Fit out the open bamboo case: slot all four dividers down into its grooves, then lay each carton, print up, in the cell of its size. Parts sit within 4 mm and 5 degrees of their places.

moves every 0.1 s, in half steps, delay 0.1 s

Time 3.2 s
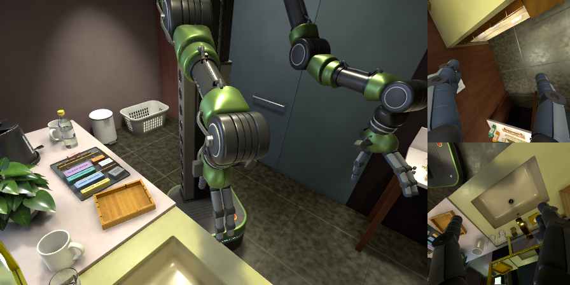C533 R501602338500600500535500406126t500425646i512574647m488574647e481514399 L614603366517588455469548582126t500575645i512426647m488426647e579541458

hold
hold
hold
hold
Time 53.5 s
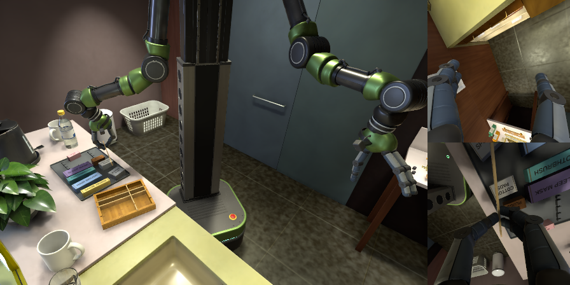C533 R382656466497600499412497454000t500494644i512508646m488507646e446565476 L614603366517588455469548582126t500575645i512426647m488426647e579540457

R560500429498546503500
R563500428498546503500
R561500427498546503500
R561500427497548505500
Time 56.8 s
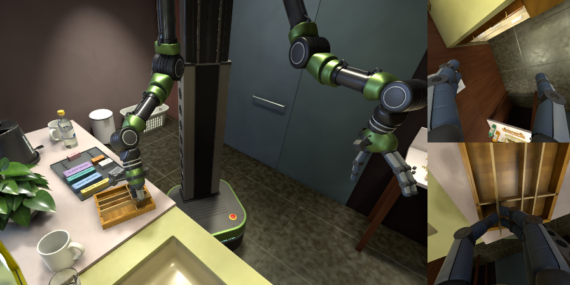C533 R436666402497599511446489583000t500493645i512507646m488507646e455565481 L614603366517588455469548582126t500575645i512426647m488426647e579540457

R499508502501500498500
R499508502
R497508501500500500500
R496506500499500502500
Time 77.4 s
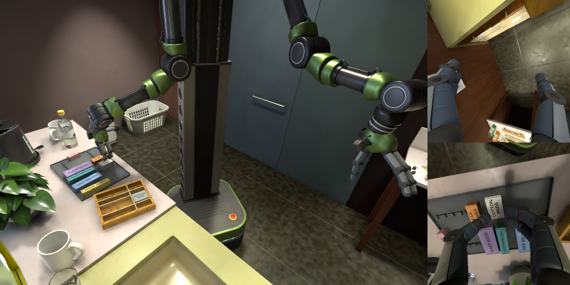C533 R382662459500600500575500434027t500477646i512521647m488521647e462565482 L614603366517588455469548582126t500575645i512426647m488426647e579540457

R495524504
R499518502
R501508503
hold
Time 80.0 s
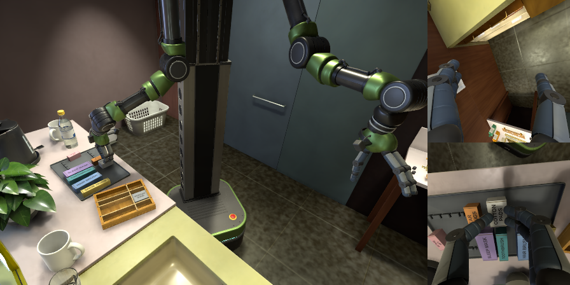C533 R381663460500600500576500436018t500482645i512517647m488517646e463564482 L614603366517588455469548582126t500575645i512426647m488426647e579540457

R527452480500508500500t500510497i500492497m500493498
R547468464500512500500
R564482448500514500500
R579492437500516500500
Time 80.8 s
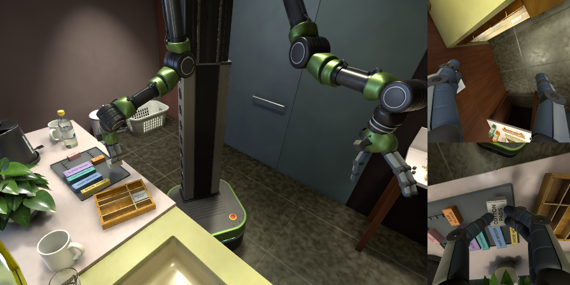C533 R402654443499600501566501425018t500482645i512517647m488517647e463564491 L614603366517588455469548582126t500575645i512426647m488426647e579540457

R589502424499516497500
R587504428499516497500
R576510437499516497500
R561516449498512499500
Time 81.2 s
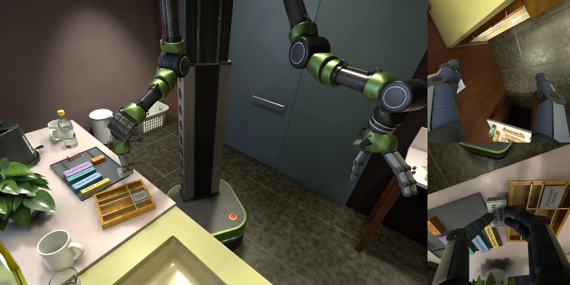C533 R418655430499600501559501419017t500482645i512517647m488517647e457564488 L614603366517588455469548582126t500575645i512426647m488426647e579540457

R540522467499510497500
R520526484
R507522497499502497500
hold
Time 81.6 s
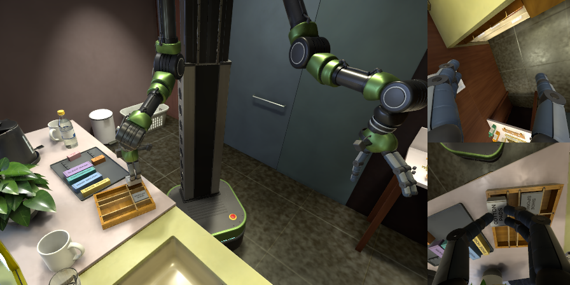C533 R425659424500600501554501416017t500482645i512517647m488517647e455565483 L614603366517588455469548582126t500575645i512426647m488426647e579540457

hold
hold
R500500500499500497500
R498502499499500494500
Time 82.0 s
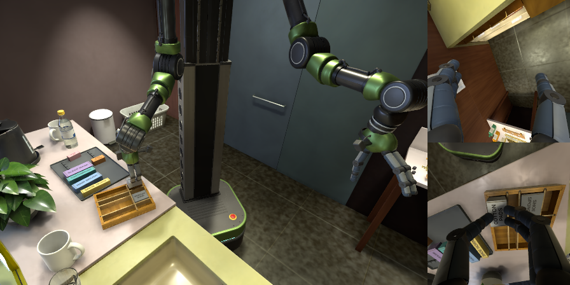C533 R425660424501600500554500416017t500482645i512517647m488517647e455565483 L614603366517588455469548582126t500575645i512426647m488426647e579540457

R495504497506500487500
R493506496511500479500
R493508496512500481500
R494510498
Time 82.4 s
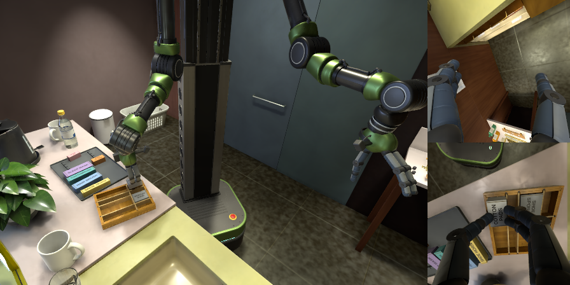C533 R424661423510599505554499416017t500482645i512517647m488517647e453565478 L614603366517588455469548582126t500575645i512426647m488426647e579540457

R496508500
R497506501
R497504501499500502500
R499504502498500503500
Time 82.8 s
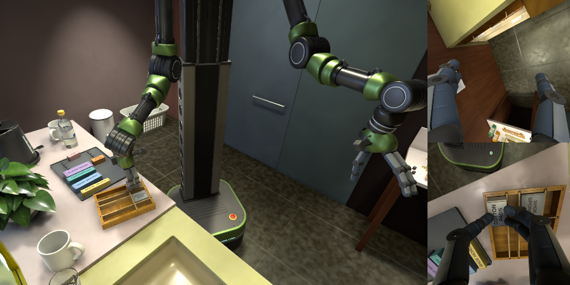C533 R424663423511599506554499416017t500482645i512517647m488517647e453565476 L614603366517588455469548582126t500575645i512426647m488426647e579540457

R501504503496500507500
R504504505494500510500
R506504506490500512500
R507504507490500512500
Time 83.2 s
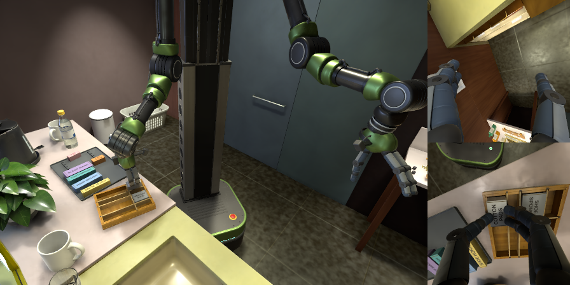C533 R424663423506600503554499416017t500482645i512517647m488517647e454565478 L614603366517588455469548582126t500575645i512426647m488426647e579540457

R506502506494500510500
R502500504497500505500
hold
hold
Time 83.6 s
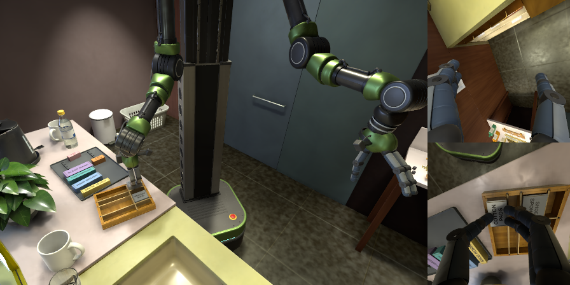C533 R425664424502600500554499416017t500482645i512517647m488517647e454565481 L614603366517588455469548582126t500575645i512426647m488426647e579540457

R500508500
R502514501
R501518503
R501516503
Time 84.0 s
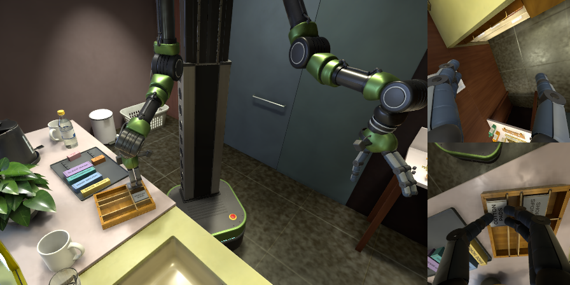C533 R425666423502600500554499416017t500482645i512517647m488517647e454565480 L614603366517588455469548582126t500575645i512426647m488426647e579540457

R499510502
R499506502t500509496
Rt500506497i500495498m500496498
Rt500500499i500500499m500501499
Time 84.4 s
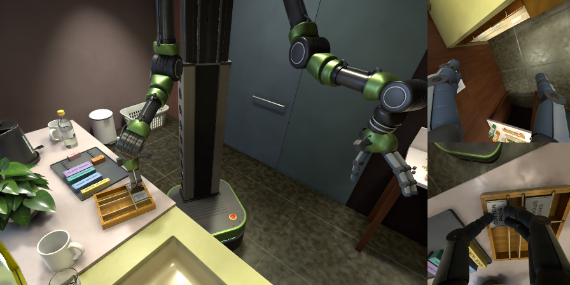C533 R425667424502600500554499416018t500482645i512517647m488517646e454565479 L614603366517588455469548582126t500575645i512426647m488426647e579540457

Rt500496500i500504500m500504500
Rt500495500i500505500m500505500
Rt500494501i500506501m500505501
Ri500503500
R501494503t500496501i500501500m500501500
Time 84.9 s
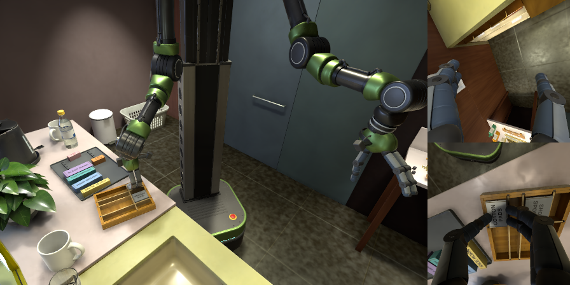C533 R425667423502600500554499416025t500479644i512522647m488521646e454565479 L614603366517588455469548582126t500575645i512426647m488426647e579540457

R501488503t500496502
R499472502
R498462503t500503500i500496500m500496500
R492464509500498500500t500504499i500498500m500498500
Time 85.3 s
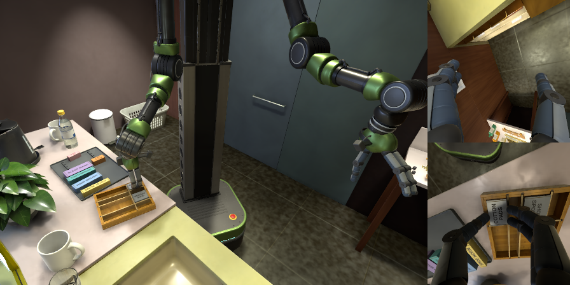C533 R425664423502600500554499416030t500475646i512522647m488522646e455565481 L614603366517588455469548582126t500575645i512426647m488426647e579540457

R482474517500496500500t500508497i500495499m500496499
R461486532500492500500t500502499i500499500m500499500
R442492546500490500500t500504499i500497499m500497499
R422496562501488503500t500500501i500500501m500499500
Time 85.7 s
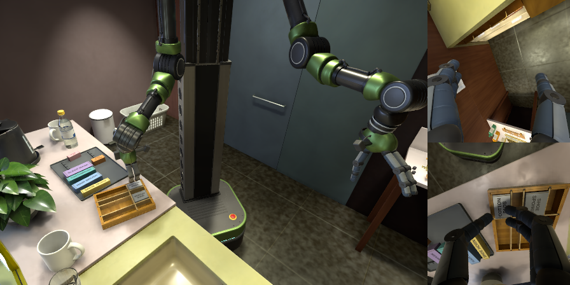C533 R421660427502600500557499418020t500481644i512518646m488519646e456565485 L614603366517588455469548582126t500575645i512426647m488426647e579540457

R411498571501488503500t500501500i500498500
R404500579501486503500t500499501i500500501m500500501
R401500579499486502500t500502499i500498499m500499500
R401500579501486503500t500499501i500501500m500501501
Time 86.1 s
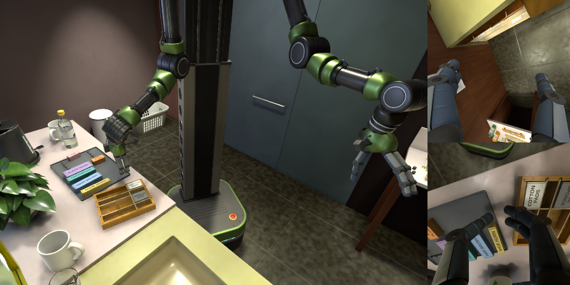C533 R405660439502600500563499422019t500481645i512517647m488518646e461564487 L614603366517588455469548582126t500575645i512426647m488426647e579540457

R401500579501488503500m500500501
R401498579501488503500t500499501
R401498579501488503500
R405502577501486503500m500500499
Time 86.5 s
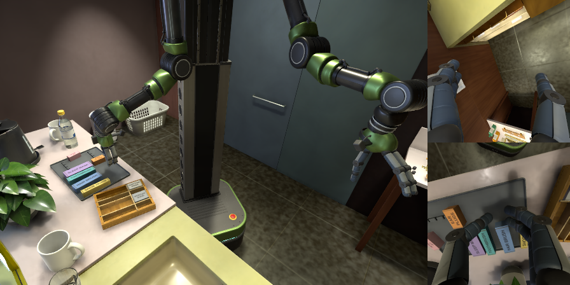C533 R386660454502600500569499428020t500481646i512518646m488518647e462565483 L614603366517588455469548582126t500575645i512426647m488426647e579540457

R410506570501486503500
R426512559501488503500
R443516544501492503500
R468522527
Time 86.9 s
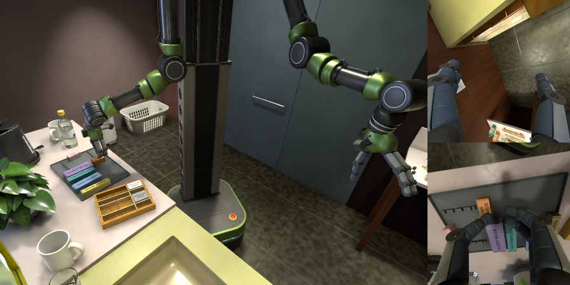C533 R372662465501600500575499433020t500481646i512518646m488518646e456565479 L614603366517588455469548582126t500575645i512426647m488426647e579540457

R485524512
R498518503
hold
hold
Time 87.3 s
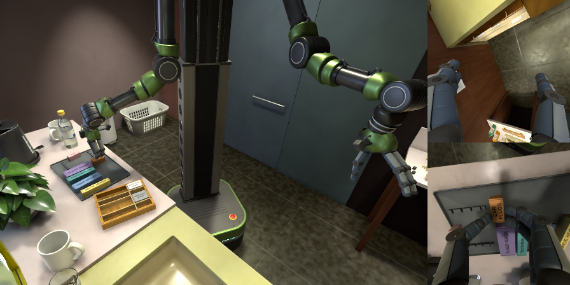C533 R370665466500600500575500434020t500481646i512518646m488518646e453565478 L614603366517588455469548582126t500575645i512426647m488426647e579540457

hold
R499506502
R499514502
R499518502
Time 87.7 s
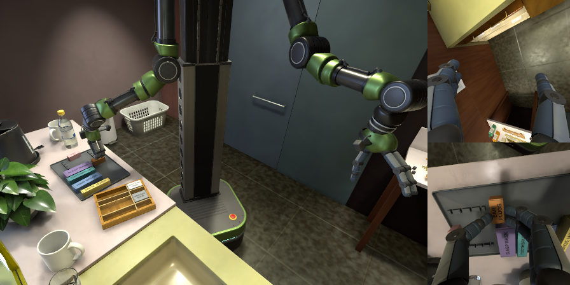C533 R370666466500600500575500434020t500481646i512518646m488518646e453565477 L614603366517588455469548582126t500575645i512426647m488426647e580540457

R501518503
R499512502
R499508502
hold
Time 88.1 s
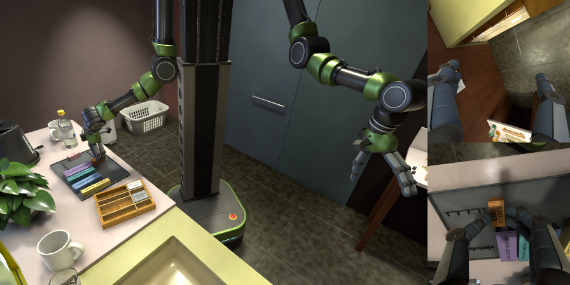C533 R370669466500600500575500434019t500482645i512518646m488518646e451565477 L614603366517588455469548582126t500575645i512426647m488426647e580540457

hold
hold
R502502501500498500500t500504500i500495500m500496500
hold
Rt500504500
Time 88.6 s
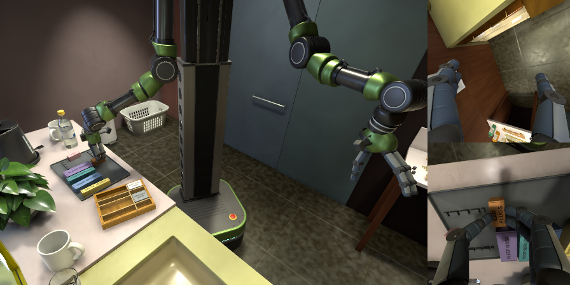C533 R370669466500600500575500434016t500483646i512516647m488516646e451565477 L614603366517588455469548582126t500575645i512426647m488426647e579540457

Rt500505500i500501500m500501500
Rt500503499i500497499m500499500
Rt500506498i500494498m500496499
R502498501
R502490501m500495498
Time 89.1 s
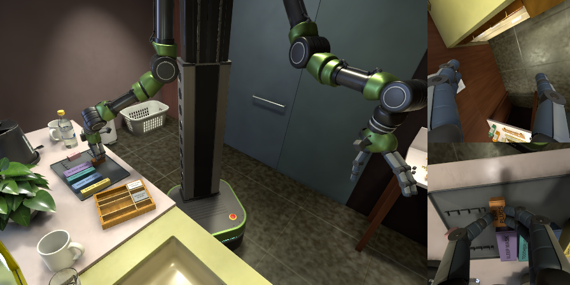C533 R370669466500600500575500434013t500486645i512515647m488515647e451565477 L614603366517588455469548582126t500575645i512426647m488426647e580540457

R502472501t500505498
R499450502t500505498i500495499m500496499
R504438498500502500500t500506498
R514440493i500494498m500495499
